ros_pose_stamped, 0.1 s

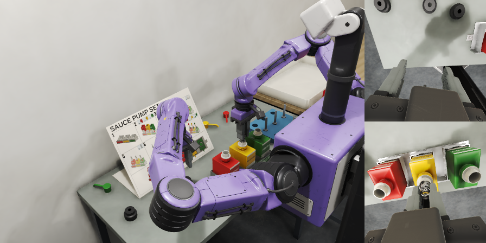R 384 -49 168, 0 0 -100, -2 -100 0, 18. L 387 290 219, 0 0 -100, -26 -97 0, 68. Base. Camera -245 817 925, 63 -56 -54, -69 -72 -7
right_pose: {position: {x: 0.3838, y: -0.0486, z: 0.1682}, orientation: {x: 1.000, y: -0.011, z: 0.000, w: 0.001}}
right_gripper: {position: 0.0182}
left_pose: {position: {x: 0.3869, y: 0.2901, z: 0.2193}, orientation: {x: 0.991, y: -0.131, z: 0.000, w: 0.001}}
left_gripper: {position: 0.0679}
base: {forward: 0.0000, left: 0.0000, turn_left: 0.000}

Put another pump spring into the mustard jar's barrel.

right_pose: {position: {x: 0.3839, y: -0.0485, z: 0.1541}, orientation: {x: 1.000, y: -0.012, z: 0.000, w: 0.000}}
right_gripper: {position: 0.0134}
left_pose: {position: {x: 0.3869, y: 0.2900, z: 0.2193}, orientation: {x: 0.991, y: -0.131, z: 0.000, w: 0.001}}
